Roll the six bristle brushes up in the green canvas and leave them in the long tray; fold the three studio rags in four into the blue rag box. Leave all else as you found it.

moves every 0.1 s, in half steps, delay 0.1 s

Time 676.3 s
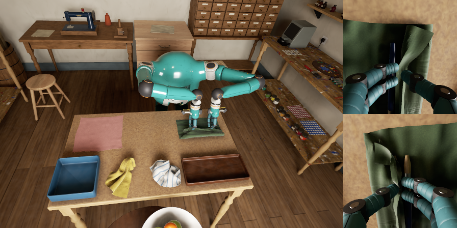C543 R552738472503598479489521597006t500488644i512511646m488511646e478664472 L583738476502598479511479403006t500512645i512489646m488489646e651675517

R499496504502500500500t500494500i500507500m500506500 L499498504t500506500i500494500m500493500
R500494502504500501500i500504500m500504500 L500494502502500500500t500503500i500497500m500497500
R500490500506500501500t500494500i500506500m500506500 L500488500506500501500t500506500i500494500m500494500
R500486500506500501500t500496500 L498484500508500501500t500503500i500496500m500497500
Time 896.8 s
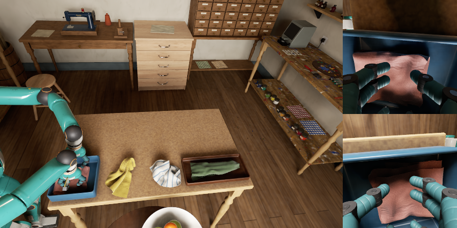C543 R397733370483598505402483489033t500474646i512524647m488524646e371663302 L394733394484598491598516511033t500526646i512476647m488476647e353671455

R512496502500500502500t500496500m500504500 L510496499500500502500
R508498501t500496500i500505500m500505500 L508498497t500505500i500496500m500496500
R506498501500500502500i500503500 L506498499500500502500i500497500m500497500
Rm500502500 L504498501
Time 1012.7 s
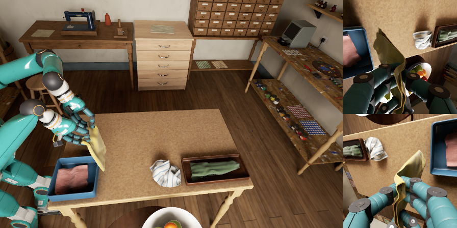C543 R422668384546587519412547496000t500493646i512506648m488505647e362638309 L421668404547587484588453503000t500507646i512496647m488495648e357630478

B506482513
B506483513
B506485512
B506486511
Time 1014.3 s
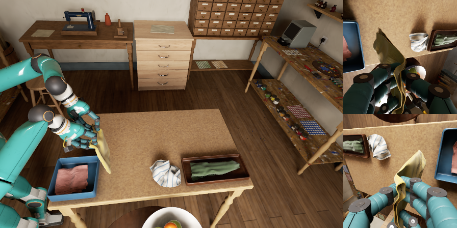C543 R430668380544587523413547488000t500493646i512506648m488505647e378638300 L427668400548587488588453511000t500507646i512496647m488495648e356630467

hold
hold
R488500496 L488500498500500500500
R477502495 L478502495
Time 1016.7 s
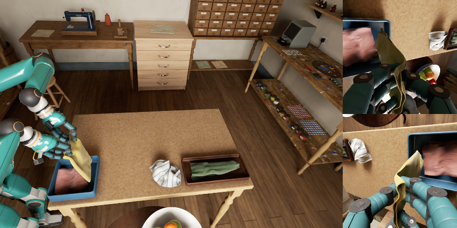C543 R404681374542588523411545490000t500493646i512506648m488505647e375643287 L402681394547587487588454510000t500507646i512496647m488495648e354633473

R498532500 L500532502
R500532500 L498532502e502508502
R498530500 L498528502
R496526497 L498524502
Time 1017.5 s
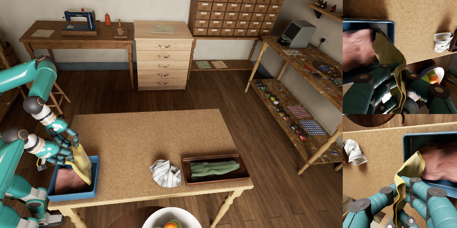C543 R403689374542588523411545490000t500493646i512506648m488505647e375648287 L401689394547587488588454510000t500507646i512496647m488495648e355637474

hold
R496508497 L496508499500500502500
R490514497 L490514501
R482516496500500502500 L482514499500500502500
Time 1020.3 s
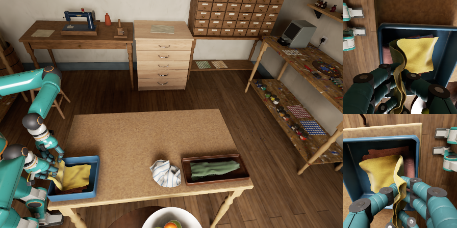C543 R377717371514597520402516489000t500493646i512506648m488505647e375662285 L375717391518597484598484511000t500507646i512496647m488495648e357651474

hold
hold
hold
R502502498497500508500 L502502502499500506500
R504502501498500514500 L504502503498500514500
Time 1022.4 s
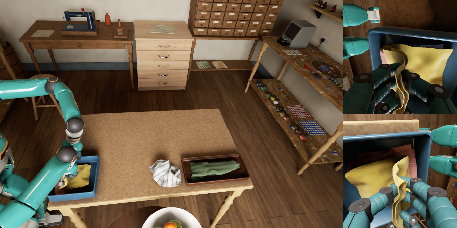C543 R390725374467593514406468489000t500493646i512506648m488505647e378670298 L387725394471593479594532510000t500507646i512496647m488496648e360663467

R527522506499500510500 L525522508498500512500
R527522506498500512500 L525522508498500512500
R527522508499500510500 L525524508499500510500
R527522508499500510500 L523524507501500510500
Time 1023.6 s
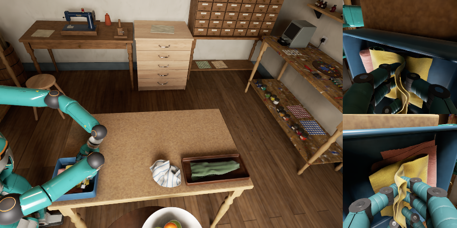C543 R403735377450586512413451490000t500493646i512506648m488505647e379674318 L398735396454586477587549509000t500507646i512496647m488496648e364671450

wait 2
L502500500
hold
L502500500
hold
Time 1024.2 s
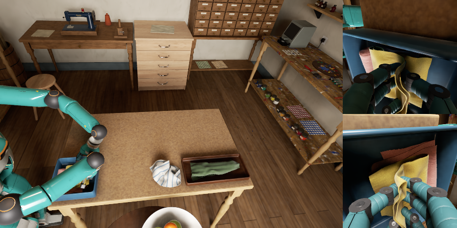C543 R403735377451586512413452490000t500493646i512506648m488505647e379674317 L399735396454586477587549509000t500507646i512496647m488496648e364671450

hold
hold
R500504500 L500502502
R502506500 L502506502
R502508500 L504508503
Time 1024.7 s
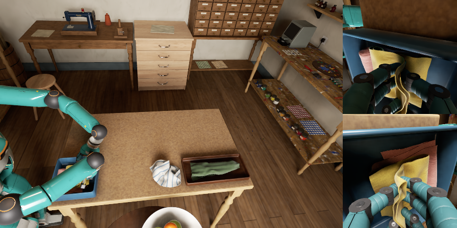C543 R403736377451586512413452490000t500493646i512506648m488505647e379674317 L399735396454586477587549509000t500507646i512496647m488496648e364671450

R502506500 L504506503
R502504498 L504504503
R502500498t500523487m500484492 L504502501t500477486i500518490m500518490
R504500499t500517490i500486492m500489494 L504500501500500498500t500483490i500513493m500513493
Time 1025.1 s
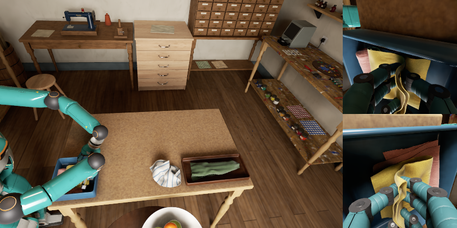C543 R403737377451586512413452490000t500493646i512506648m488505647e379675318 L400737397454586477587549509000t500507646i512496647m488496648e364672449

R504500499500500498500t500507496i500495496m500497498 L504498503t500493496i500504497m500504497
R504500501501500496500t500495499i500505499m500506500 L504500503501500496500t500505499i500494499m500494499
R504500499t500497499i500503499m500504500 L506500503t500502499i500496499m500497499
R506498499501502496500t500492500i500507500m500508500 L506500501501498496500t500507500i500491500m500492500
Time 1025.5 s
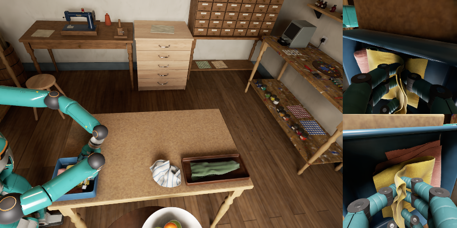C543 R404737377452587512412453490000t500492645i512508647m488507646e379675318 L401737397456587478588547509000t500509645i512493646m488493647e364671449

R506498501501502494500i500505500m500505500 L504498501501498496500t500505500i500494500m500495500
R506500501t500492500i500505500m500505500 L504498501501500496500t500508500i500495500m500494500
R506502501501500496500t500492500i500504500m500504500 L506500501501500494500t500507500i500497500m500496500
R508502501501500494500 L508500501501500494500t500506500
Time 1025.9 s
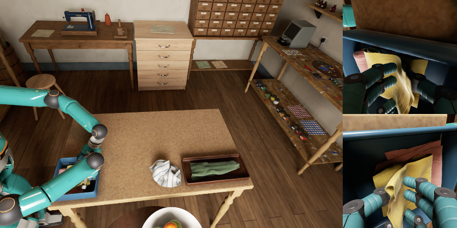C543 R405736377455588513411456490011t500485645i512513647m488513646e379674317 L401736397459588478589544510011t500515645i512487646m488487646e364671450

R508500501501500494500t500494500 L508500501501500494500t500505500i500498500m500498500
R508500501501500494500 L508500501501500492500t500504500
R506500501501500492500i500501500m500501500 L506500501501500490500i500498500m500498500
R504502501502500488500t500500501 L506500501502500488500
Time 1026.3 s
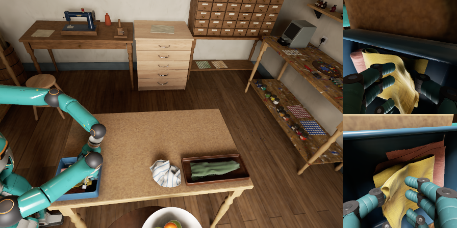C543 R407737377460591513409461490020t500479645i512516647m488516646e379674315 L403737397464591478592539510018t500520645i512485646m488485647e364670452

R504502501502500486500t500499500i500499500m500499500 L506500501502500486500i500498500m500498500
R504500501502500484500t500504499i500496499m500496499 L506500501503500482500t500499500
R506500501503500480500t500501500i500499500m500499500 L508498501503500480500
R504500501503500478500t500504499i500497499m500498499 L506500499503500478500t500498500m500499500
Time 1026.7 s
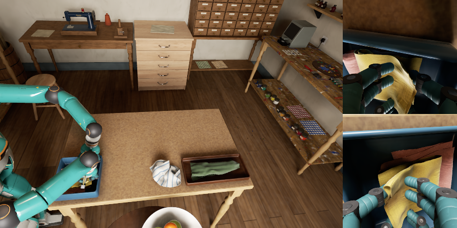C543 R408737378473595515404474489016t500481645i512514646m488514646e379673310 L405737398477595480596526511021t500520645i512483646m488483647e363668458

R504502501503500478500t500501501i500504501m500504501 L506500499503500478500t500499500i500499500m500499500
R504502501503500478500i500504500 L504500501503500478500
R502502500503500478500t500501501i500503501m500502501 L504500501503500478500m500501500
R502500498503500476500 L504500503503500478500t500497499i500502499m500503499
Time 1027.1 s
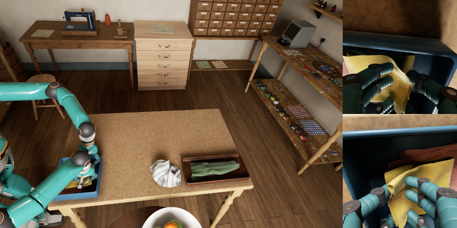C543 R410737378489598517401491489018t500482646i512517647m488517647e379672303 L406737398493598482599509511020t500519645i512482646m488482647e361665463

R502500498504500474500 L504500501501500478500t500497500i500502500m500502500
R500500500502500472500t500504499i500496499m500496499 L504500501503500476500t500496499i500503499m500503499
R500502500502500470500t500508497i500493498m500493498 L504502501503500476500t500499501i500501501m500502501
R500500500504500474500t500511496i500491497m500491497 L504500501503500478500t500495499i500503500m500504499
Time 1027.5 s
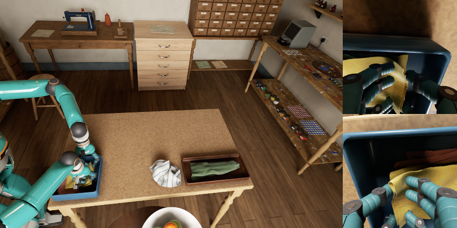C543 R410737378510598518401512489012t500485645i512514646m488514646e378671298 L408737398510598484599491511014t500516645i512484646m488485646e360664467

R500500500503500480500 L502500500503500482500t500488495i500509497m500510496
R500498500502500486500t500504499m500497499 L500496500502500486500t500483492i500514495m500514494
R500494498501500492500t500500501i500499500 L500492500502500488500t500488495i500510496m500510496
R500486500501500494500t500498501i500501501m500501501 L500486500502500488500t500496499i500504499m500504499e497484508
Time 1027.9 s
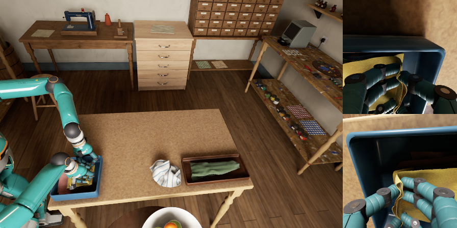C543 R411736378520596520403523489000t500492643i512509645m488509644e377671295 L408737398521597485598481511000t500506641i512492644m488493643e359663469

R500482500t500496502i500503502m500503502 L500482500501500490500t500499500i500501500m500502500e497480506
R500478500501500496500t500494502i500504502m500504502 L500478502501500494500t500500501m500501501
R500478500t500493502i500506501m500506501 L500478500501500496500t500501501i500500501
R500474498 L500472500t500503502i500499501m500499501
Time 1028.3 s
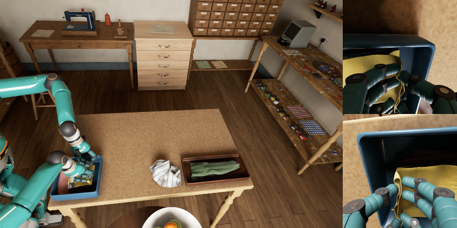C543 R411732378523595520404526489007t500488645i512512646m488511646e377669294 L408732398527595485596475511000t500507642i512492644m488493645e358659471

R499466496t500496500i500504500m500505500 L498466500t500507502i500495501m500494501
R499460496t500496500i500504500m500504500 L498460500500500502500t500511503i500491502m500490502
R497458495500500502500t500496500i500504500m500504500e503470494 L496458499t500508502i500493501m500492501
R497456494t500496500i500504500m500504500 L496456499500500502500t500509501i500492501m500491501
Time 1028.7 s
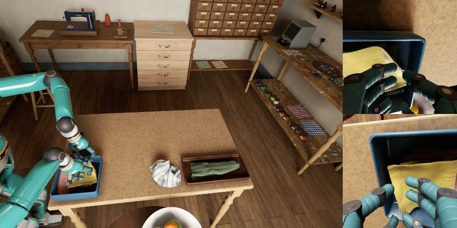C543 R411725377523595520404526489018t500482645i512517647m488517646e377665293 L408725398527595485596474511011t500514645i512486646m488487646e358656472

R497458492500500502500t500496500i500504500m500504500 L496458499t500505500i500496500m500495500
R499464494500500502500t500496500i500504500m500505500 L498464500t500507500i500493500m500493500
R499474494 L498472500500500502500i500495500
R500486498t500498500m500502500 L498486500m500497500
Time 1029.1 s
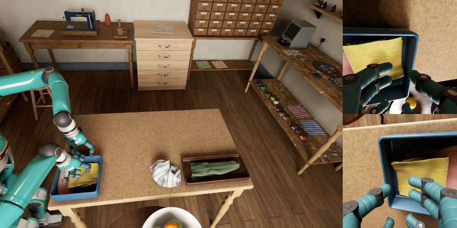C543 R410717376522595520404524489027t500477645i512521647m488522646e377660292 L407716398526595485596475511026t500522645i512480646m488479646e358651472

hold
R500500500
hold
R498500500i500499500 L500502500
R494508499499500504500t500504499i500497499m500497499 L492508497500500502500t500497499i500503499m500502499
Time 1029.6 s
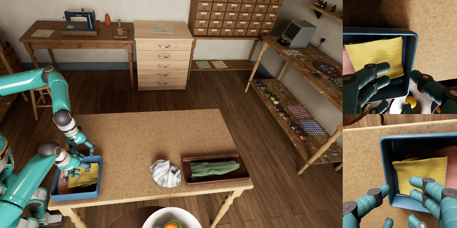C543 R410715375522595520404524489030t500476645i512523647m488523646e377659291 L407715398526596485596476511030t500524645i512477646m488477646e358650472

R488518498497500506500t500503500i500497500m500497500 L484516496501500506500t500497500i500503500m500503500
R482524497497500508500t500505499i500496499m500497499 L478524495501500508500t500496499
R478526495497500510500t500502501i500498501m500498501 L477528493501500510500t500491497i500506498m500507498
R477528495494500511500t500502500i500498500m500499500 L473530492502500512500t500499500i500501500m500501500
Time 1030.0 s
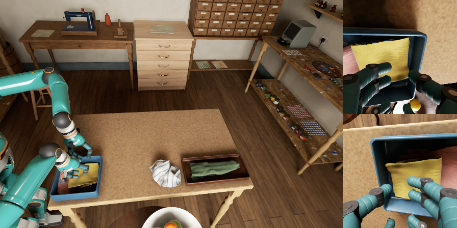C543 R406720375516597518402519489022t500480645i512519646m488520646e377661292 L403720397520597486598481511022t500520644i512480646m488481646e358652472

R477530495494500511500t500507498i500494499m500494499 L473530492502498512500t500495499i500504499m500504499
R476532497496502512500t500501500i500499500m500499500 L473530492502498512500t500502502i500500501m500500501
R478532497497502510500t500506498i500495499m500496499 L475530492503500510500t500499500i500501500m500501500
R484528498495500509500t500499502i500500501m500499501 L480530495501500510500t500493498i500506499m500506499
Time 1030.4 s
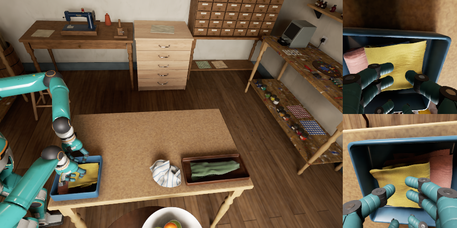C543 R402726374509598515401511489016t500484644i512516646m488517646e377663292 L397726395513598488599489511018t500517644i512482646m488483646e359655470

R488526498495500509500t500502500i500498500m500498500 L484528496501500510500t500500501i500500501m500500501
R492524499497500508500t500507498i500494498m500494499 L490526497501500508500t500493498i500505499m500505499
R494524499497500506500t500501500i500499500m500499500 L494522499501500506500t500503502i500500501m500499501
R496522499497500506500t500498501i500501501m500500501 L494522499501500506500t500499500i500501500m500501500
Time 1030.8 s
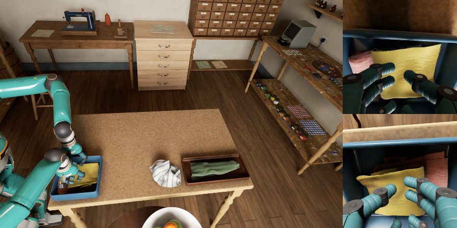C543 R399732373503599512401504489007t500489644i512512645m488513645e377667294 L394732395506599489599496511010t500513644i512486646m488486646e360659468

R498522500497500506500t500495502 L496522499501500506500t500504502i500498501m500498501
R498522500497500506500 L498522500501500506500t500502501i500499501m500499501
R498522500497500506500 L498520500501500506500
R498520500497500506500 L496520499501500506500t500497499i500502499m500502499
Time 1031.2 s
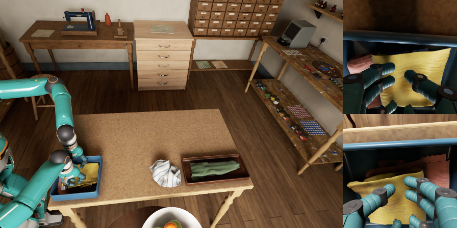C543 R398737373498600510401499489014t500484645i512515647m488515647e377670296 L393737395501599490599500511015t500516645i512484647m488485647e360662466

R498516500497500504500 L496518499501500504500t500500501i500501500m500501500
R498512502 L498514500502500502500
R500510502500500502500 L500510500502500502500t500501501
R500506500
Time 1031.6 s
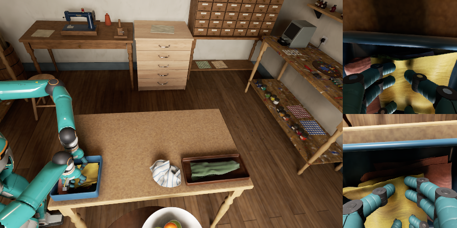C543 R398740373496600509401497489014t500484645i512515647m488515647e377671297 L393740394499600491599502511013t500516646i512485647m488486647e361664465

hold
hold
hold
R498500500 L496500499
R496500499 L494500499
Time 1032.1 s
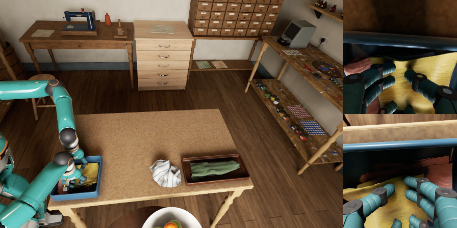C543 R398740373496600509401497489014t500484645i512515647m488515647e377671297 L393740394498600491599503511013t500516646i512485647m488485647e361664465

R494500499 L494500499
R494500497 L494500499
R494502497 L494500499
R494502499 L494500499
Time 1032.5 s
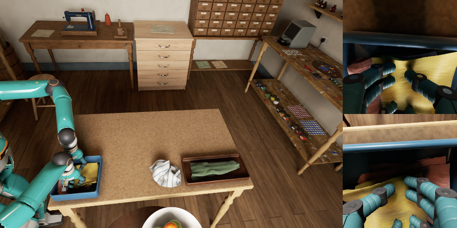C543 R396740373496600509401497489014t500484645i512515647m488515647e377671297 L391740394498600491599503511013t500516646i512486647m488485647e360664465

R494500499 L494500499
R496500499 L494500497
R496500499 L494500497e500492498
R494500499 L494500499
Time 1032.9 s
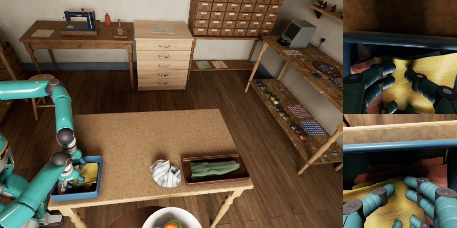C543 R395740373496600509401497489014t500484645i512515647m488515647e377671296 L390740394498600491599503511013t500516646i512486647m488485647e360664465

hold
L498502500
hold
hold
R500500500 L500502500
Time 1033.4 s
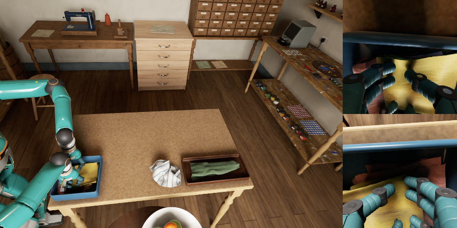C543 R395740373496600509401497489014t500484645i512515647m488515647e377671296 L389740394498600491599503511013t500516646i512486647m488485647e360663465

R500502500
R500504500 L500504500
L500504500
R498502500 L498504500
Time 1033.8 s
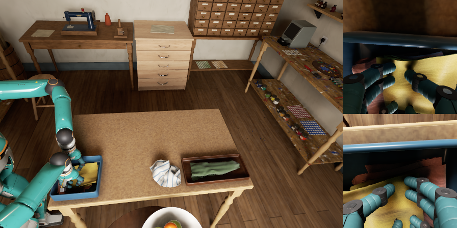C543 R395741373496600509401497489014t500484645i512515647m488515647e377672296 L389741394498600491599503511013t500516646i512486647m488485647e360663465

R496500499 L496500499
R494500497 L494500499
L494500499
R496500499
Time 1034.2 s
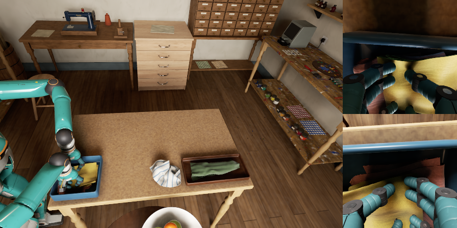C543 R394741373496600509401497489014t500484645i512515647m488515647e377672296 L389741394498600491599503511013t500516646i512486647m488486647e360663465

R496500499 L496500499
R494500497 L494500499
L494500497
R496500499 L494500497
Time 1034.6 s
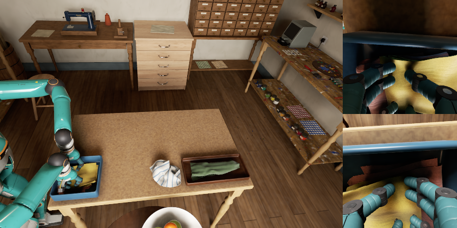C543 R393741372496600509401497489014t500484645i512515647m488515647e377672295 L387741393498600491599503511013t500516646i512486647m488486647e360663466

R496500499 L496500499
R496500499
L500500500
hold
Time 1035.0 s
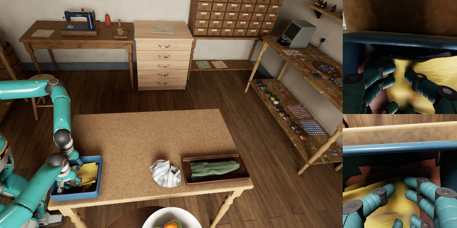C543 R392741372496600509401497489014t500484645i512515647m488515647e376672295 L387741393498600491599503511013t500516646i512486647m488486647e360663466

hold
R502500500499500510500i500501500 L500500500499500510500t500501500i500499500m500499500
R502498500497500518500t500498500i500502500m500501500 L500500500497500518500t500502500i500498500m500498500
R502498502497500520500 L502500500497500522500
R502500502497500520500t500498500i500502500m500502500 L502498500497500522500t500502500i500498500m500498500
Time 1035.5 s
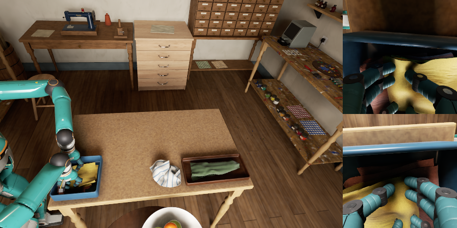C543 R392741372489599508401490489015t500484645i512515647m488515647e377672296 L387741393491599490599510511015t500517646i512485647m488485647e360664465

R502500502497500522500 L502500500497500522500t500502499
R502498500497500522500t500498500i500502500m500503500 L502502500497500520500t500503499i500498500m500498500
R502500500497500522500m500502500 L500502500497500520500
R502500500497500520500t500499500i500501500m500501500 L500500500497500520500t500501500i500499500m500499500
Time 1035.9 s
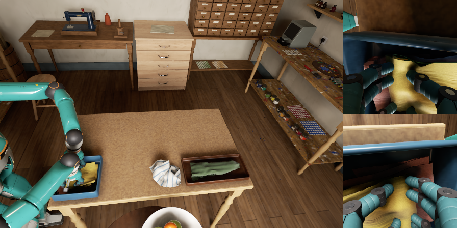C543 R392741372472596506404472489019t500481645i512517647m488518647e378674302 L387741393474596488596527511020t500519645i512483647m488483647e361667460

R500502502498500514500 L500500500498500516500
R500502500499500508500i500499500m500499500 L498502500499500510500t500499500i500503499m500503499
R498502500499500506500t500504499i500496499m500496499 L498502500499500506500t500494498i500506498m500506498
R498502500499500506500t500502500i500498500m500498500 L498502500499502506500t500489497i500510497m500510497
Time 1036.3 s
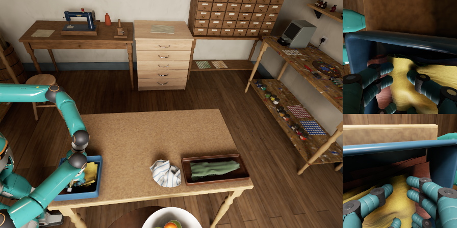C543 R392741372463593505408463490020t500481645i512518647m488518647e378675305 L386740393464593487592537511019t500519645i512483646m488483646e362669458

R498502500499500508500t500503499i500497499m500497499 L498502500499500506500t500486495i500512496m500512496
R498500500499500506500t500501501i500499500m500499500 L498500500499500506500t500488495i500510496m500510496
R498500500499500506500t500501499i500498499m500498499 L500500500499500506500t500493497i500507498m500507498
R498500500499500506500t500501501i500499500m500499500 L500500500499500506500t500499501i500502501m500502501
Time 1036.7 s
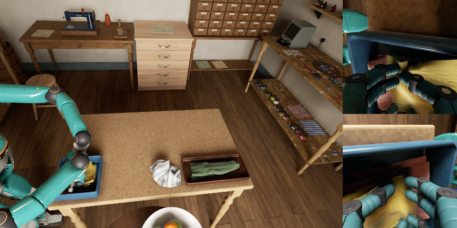C543 R392741372459591504409459490014t500484645i512515646m488515646e378675306 L386741393461591487591541510000t500506640i512494643m488494643e362670457

R500502500499500506500t500502499i500497499m500498499 L498500500499500506500t500502502i500500501m500499502
R500500500499500506500t500506498i500494498m500494498 L498500500499500506500t500503502i500499501m500498502
Rt500501500i500499500m500499500 L500502500499500504500t500503502i500499501
Rt500504499i500498499m500497499 Lt500504502i500498501m500497501
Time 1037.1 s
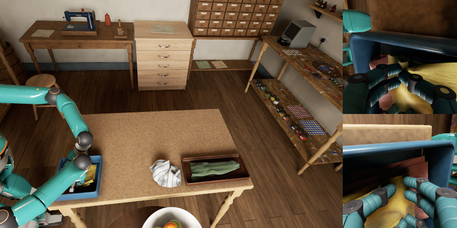C543 R391741372454589504411455490007t500488644i512511645m488512645e378676308 L386741393456589486589545510000t500508642i512494644m488494644e362671455

Rt500498501i500502501m500502501 L500500500i500498501m500497501
Rt500497501i500503501m500502501 Lt500503501i500498501
Lt500503501m500498501
Rt500498501i500502501 L500500500i500498501
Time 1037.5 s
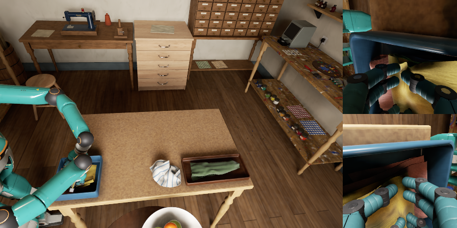C543 R391741372454589504411455490010t500486645i512513646m488513646e378676308 L386741393456589486589545510003t500511644i512492645m488492645e362671455

Rt500498501i500502501m500502501 Lt500503502i500495501m500495501
R498500500t500497501 Lt500505502i500494501m500494501
R496500499500500498500 L498500500501500496500i500496501m500496501
R496502499501500494500t500496501i500502500m500502500 L496500499501500494500t500507501i500496500m500496500
